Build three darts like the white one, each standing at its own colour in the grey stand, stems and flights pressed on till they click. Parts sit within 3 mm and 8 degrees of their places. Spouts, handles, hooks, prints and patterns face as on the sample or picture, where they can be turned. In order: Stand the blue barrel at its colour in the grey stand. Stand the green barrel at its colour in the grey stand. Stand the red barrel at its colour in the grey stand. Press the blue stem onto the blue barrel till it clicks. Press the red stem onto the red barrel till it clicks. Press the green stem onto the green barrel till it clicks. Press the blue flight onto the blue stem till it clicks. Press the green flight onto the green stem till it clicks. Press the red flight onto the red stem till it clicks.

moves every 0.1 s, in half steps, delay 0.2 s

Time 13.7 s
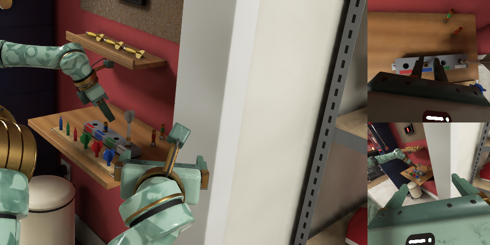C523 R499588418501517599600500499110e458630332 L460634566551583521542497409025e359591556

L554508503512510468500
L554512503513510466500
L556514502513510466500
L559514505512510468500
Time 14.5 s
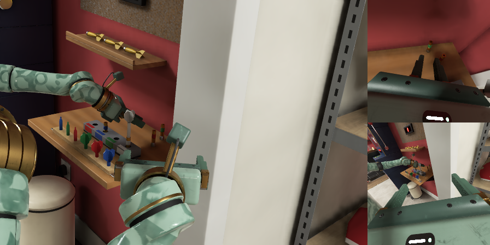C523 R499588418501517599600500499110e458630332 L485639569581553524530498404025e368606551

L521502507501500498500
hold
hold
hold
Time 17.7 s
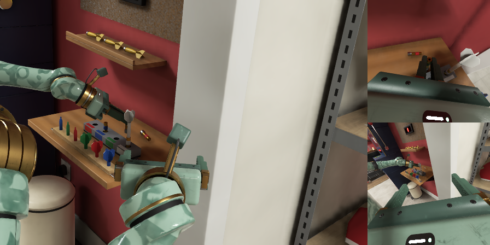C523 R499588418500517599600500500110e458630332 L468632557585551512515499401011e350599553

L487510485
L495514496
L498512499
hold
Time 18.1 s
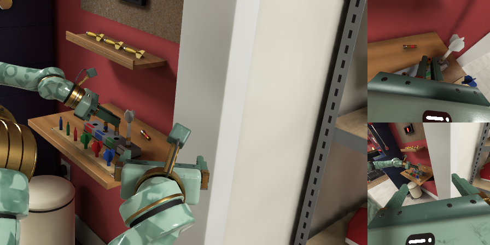C523 R499588418500517599600500499110e458630332 L465634553585551510512498401011e346599552

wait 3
L500500500
L500504500
L500510500
L499510502
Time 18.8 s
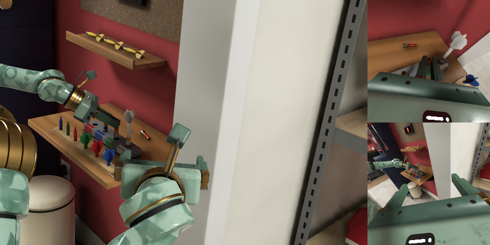C523 R499588418500517599600500499110e458630332 L465634553585551510512498401011e346599552

L499510502
L498510499
L499512497
L499510497
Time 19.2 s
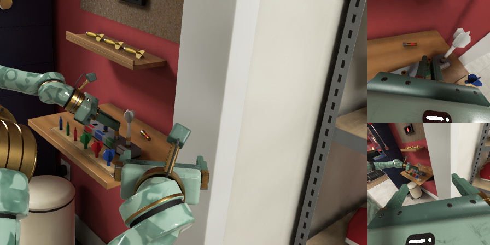C523 R499588418501517599600500499110e458630332 L465637554585551510512498401011e346600551

L500510500
L500510500
L498512499
L498512499
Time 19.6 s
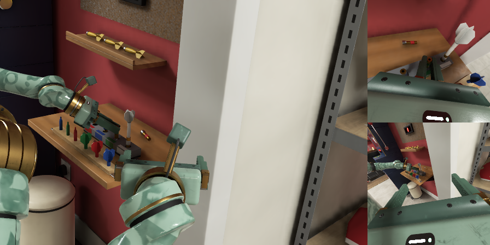C523 R499588418501517599600500499110e458630332 L465639554585551510512498401011e346601551

L498508499
hold
hold
hold
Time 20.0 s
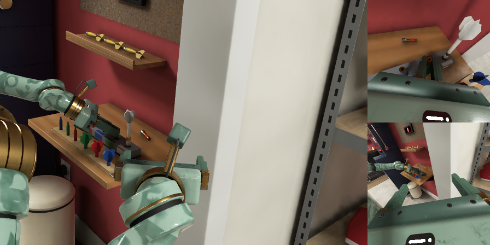C523 R499588418501517599600500499110e458630332 L465641554585551510513498401011e346602551

L501498498500502500514
hold
hold
hold
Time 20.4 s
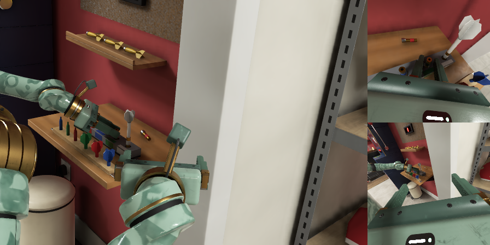C523 R499588418501517599600500499110e458630332 L465641554586551509512498401025e346602551

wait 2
L494484499
L492468499
L502464501500502500500
L518472504501506503500
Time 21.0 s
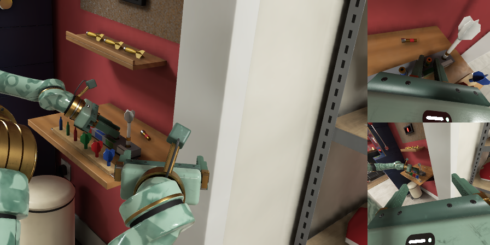C523 R499588418500517599600500499110e458630332 L464638554586551509512498401025e345601551

L542488510500514504500
L561504515500522504500
L575520523502526505500
L575528528502528505500
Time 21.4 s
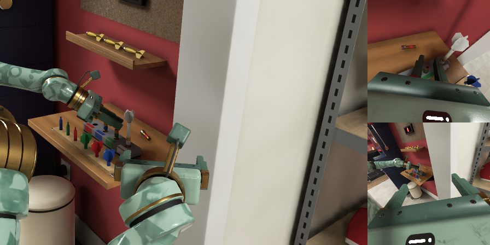C523 R499588418501517599600500499110e458630332 L470635555585553503504498400025e353598554

L559522525501522503500
L540512518500512500500
L518506508
L505502502
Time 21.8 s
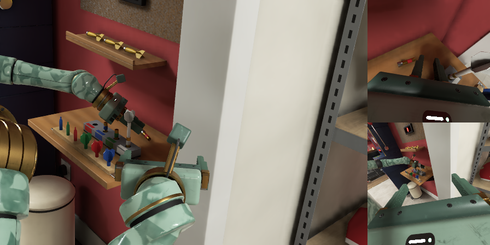C523 R499588418501517598600500499110e458630332 L484640560583555488487498401025e369600554

hold
hold
hold
L497500501
L492500503 B502498500
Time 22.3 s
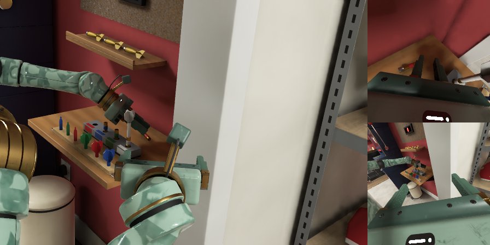C523 R499588418501517599600500499110e458630332 L486640561583555488486498401025e370600553

L488498503 B504496500
L484498501 B505493500
L479498503 B506491500
L473498505 B508490500
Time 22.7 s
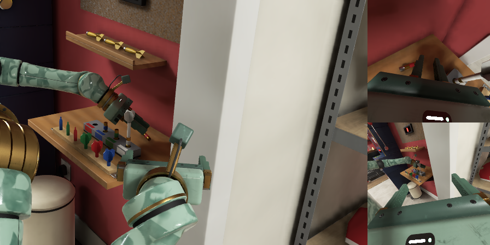C523 R501588418501517599600500499110e460630332 L485640561583555488486499401025e370600553

L473500505 B509489500
L473502507 B509488500
L470498504 B509488500
L469496506 B510488500
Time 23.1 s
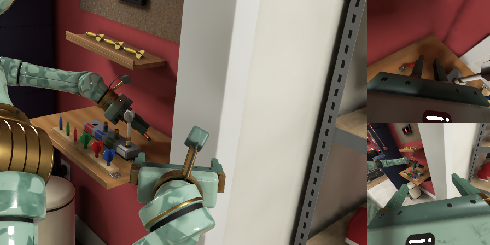C523 R506588416500517599600500499110e465630330 L485641561583555488486498401025e370599552

L473500505 B509489500
L477502507 B508491500
L479498503 B506492499
L483496503 B505494500
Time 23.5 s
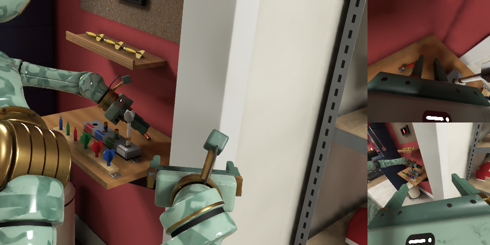C523 R512588415500517599600500499110e471630329 L486641561583555488486499401025e370599551

L491498500 B503496500
hold
L497500501
hold
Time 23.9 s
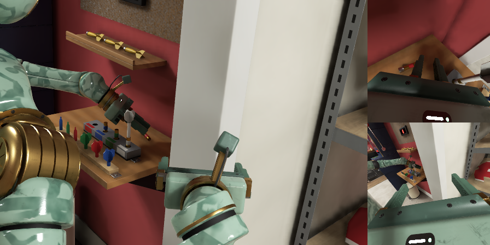C523 R515588414501517599600500499110e473630328 L486640561583555488486499401025e371598550

hold
hold
L485494489
L469488477
L454482470
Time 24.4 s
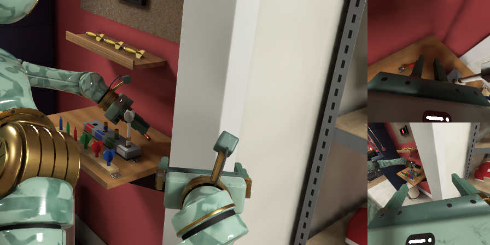C523 R514588414501517599600500499110e473630328 L485640561583555488486499401025e370598550

L452480470501502503500
L464484477507506510500
L479490488510510516500
L488494492514514522500
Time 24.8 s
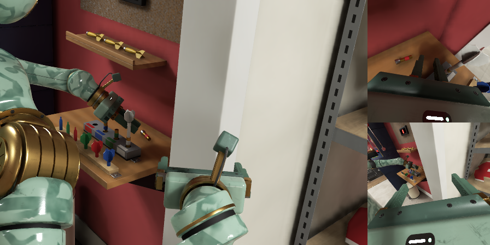C523 R514588414501517599600500499110e473630328 L476637555581557488485500401025e361593550

L487494494517516525500
L485492493518518528500
L487492494518518528500
L486494496520516529500
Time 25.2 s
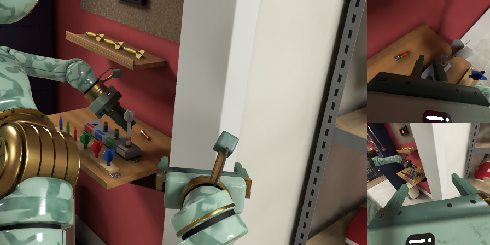C523 R514588414501517599600500499110e473630328 L473636553570570487475507403025e364589551

L488494497520516529500
L488494497520516529500
L488494497520518529500
L487492499518518528500
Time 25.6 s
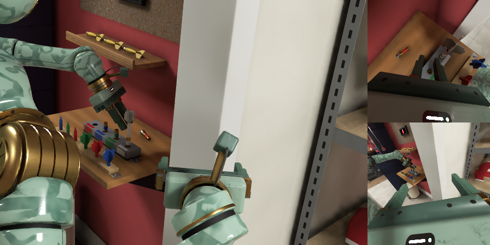C523 R514588414501517599600500499110e473630328 L471634552553584490461514409025e370585553

L489492499518516528500
L489492499520516529500
L489492499520516529500
L489492499520516529500
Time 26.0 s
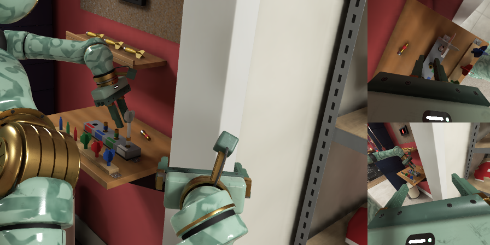C523 R514588414501517599600500499110e473630328 L468633552534594497447516416025e378580554

L489490499520518529500
L490490502520518529500
L489490504520516529500
L490490507520516529500
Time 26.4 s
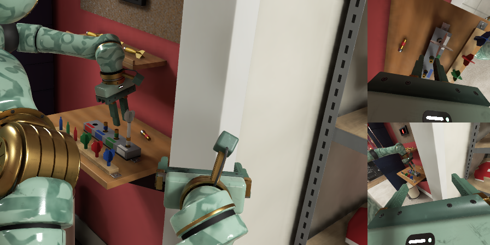C523 R514588414501517599600500499110e473630328 L466631552511599509432515428025e388573554

L494488508518516528500
L496488509518518528500
L499490513520516529500
L500492515519516526500
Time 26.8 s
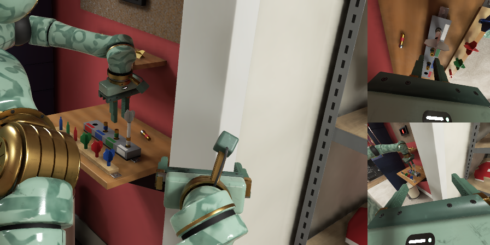C523 R514588414501517599600500499110e473630328 L464629554493597522422509438025e397567552

L502494514518514524500
L503496512515512520500
L507498514510510516500
L519504526
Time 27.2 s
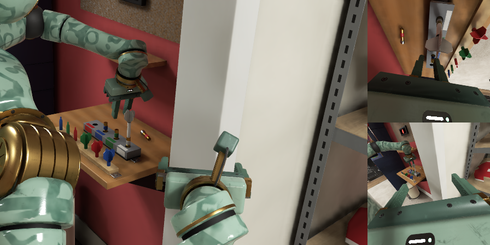C523 R514588414501517599600500499110e473630328 L465628557479591536415501448025e407562548

L534512542
L550528549502500501500
L563542551
L565552541
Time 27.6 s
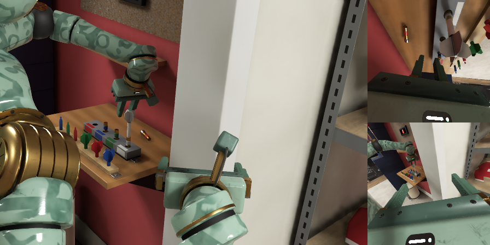C523 R514588414501517599600500499110e473630328 L470630563477590538414499449025e414564545

L560552527
L544544514
L529530504
L514516502
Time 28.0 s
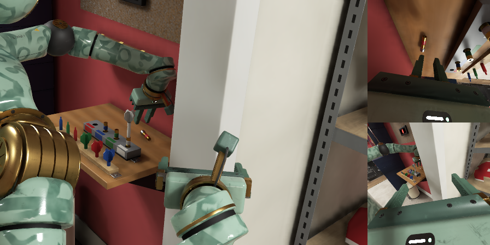C523 R515588414501517598600500499110e473630328 L483642571476589538414498449025e428574537

L504504500
hold
hold
hold
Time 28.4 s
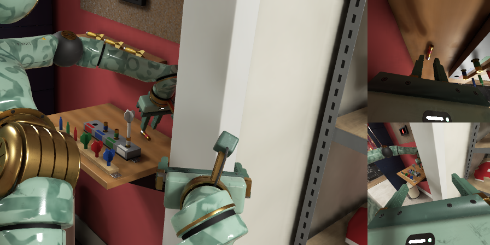C523 R514588414501517599600500499110e473630328 L485644571476589538414499449025e430576536

hold
hold
L499518497499500497500
L500534496499498497500
L499536497
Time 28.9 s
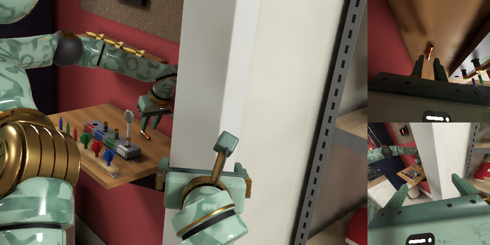C523 R514588414501517599600500499110e473630328 L485645571477590538414500450025e429577536

L501524498
L500514500
L500510500
hold
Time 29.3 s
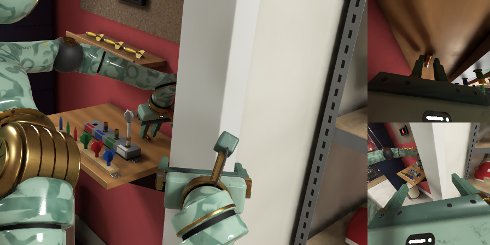C523 R514588414501517599600500499110e473630328 L485651571477590538414500449025e430581535

L501502498
hold
L498500499500500500475
hold
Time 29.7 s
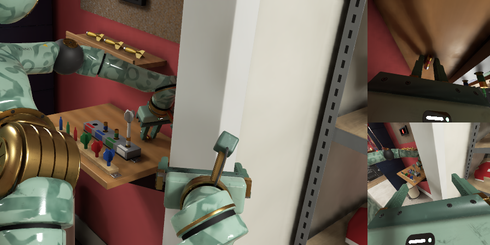C523 R514588414501517599600500499110e473630328 L486652571477590538414500449025e431581535

hold
hold
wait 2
L500480500
L498460499
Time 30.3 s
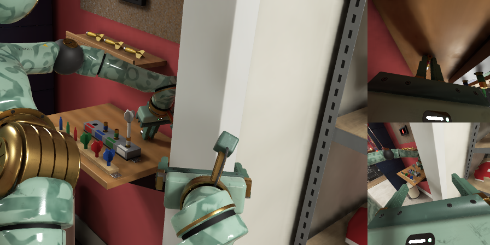C523 R514588414501517599600500499110e473630328 L485652571477590538414500449011e430581535

L490448498
L477448496
L458450492
L439452485500500500500
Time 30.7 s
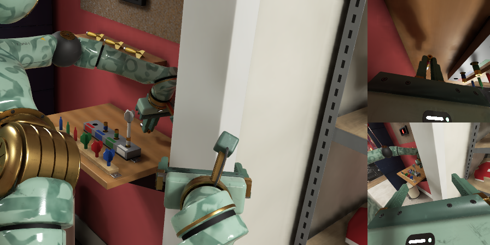C523 R514588414501517599600500499110e473630328 L484643571478590538414500449011e427574538

L418460478
L405468472
L410480470497498501500
L425488472495498498500
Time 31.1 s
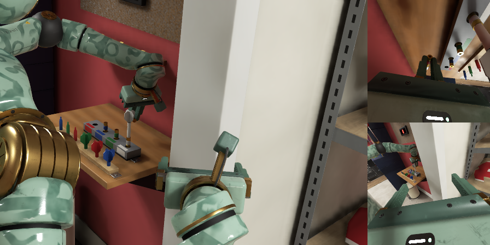C523 R514588414501517599600500499110e473630328 L468634566478590539414501449011e410565547

L447496480489496491500
L465498486482494485500
L473500488476492480500
L476500489474490475500
